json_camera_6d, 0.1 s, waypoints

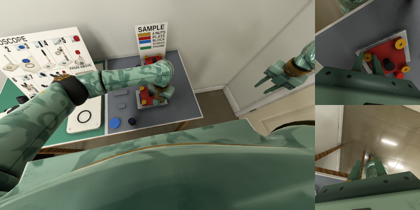R 497 -81 512, 0 39 92, 65 70 -30, 37. L 15 -31 575, 0 41 91, -89 -42 19, 24. Base. Camera 575, 0 -40 -92
{"right": {"position": [0.497, -0.081, 0.512], "rotation": [0.764, -0.595, 0.252, 0.646, 0.704, -0.296], "gripper": 0.037}, "left": {"position": [0.015, -0.031, 0.575], "rotation": [-0.463, 0.810, -0.360, -0.887, -0.423, 0.188], "gripper": 0.024}, "base": [0.000, 0.000, 0.000]}

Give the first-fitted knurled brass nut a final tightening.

{"right": {"position": [0.497, -0.081, 0.513], "rotation": [0.767, -0.591, 0.248, 0.641, 0.707, -0.299], "gripper": 0.037}, "left": {"position": [0.015, -0.031, 0.575], "rotation": [-0.914, 0.371, -0.167, -0.407, -0.835, 0.370], "gripper": 0.000}, "base": [0.000, 0.000, 0.000]}
